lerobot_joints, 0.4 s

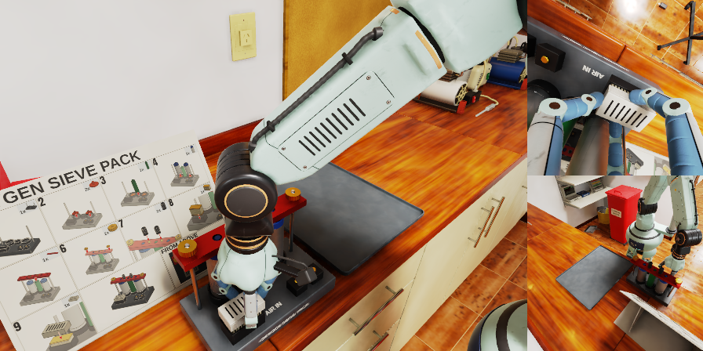R joints -43 27 102 -10 45 -33, 374 334 94, 7 -2 -100, 12 99 -1, 37, tips 0 -24 145, 25 14 146, -23 14 145. Torso joints 307. Base. Camera 98 545 570, 62 -56 -55, -68 -73 -2
{"j1.pos": -43.2, "j2.pos": 27.2, "j3.pos": 102.5, "j4.pos": -10.2, "j5.pos": 44.8, "j6.pos": -32.9, "grip.pos": 26, "thumb_x.pos": 0.0, "thumb_y.pos": -24.2, "thumb_z.pos": 145.1, "index_x.pos": 24.9, "index_y.pos": 14.1, "index_z.pos": 146.2, "middle_x.pos": -23.0, "middle_y.pos": 14.0, "middle_z.pos": 145.2, "t1.pos": 307.1, "forward.pos": 0.0, "left.pos": 0.0, "turn_left.pos": 0.0}

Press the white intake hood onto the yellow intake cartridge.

{"j1.pos": -43.2, "j2.pos": 27.7, "j3.pos": 102.6, "j4.pos": -10.3, "j5.pos": 44.2, "j6.pos": -32.8, "grip.pos": 16, "thumb_x.pos": 1.0, "thumb_y.pos": -6.2, "thumb_z.pos": 137.1, "index_x.pos": -9.1, "index_y.pos": -2.9, "index_z.pos": 125.2, "middle_x.pos": 8.0, "middle_y.pos": 3.9, "middle_z.pos": 129.2, "t1.pos": 307.1, "forward.pos": -0.2, "left.pos": -0.1, "turn_left.pos": 0.0}
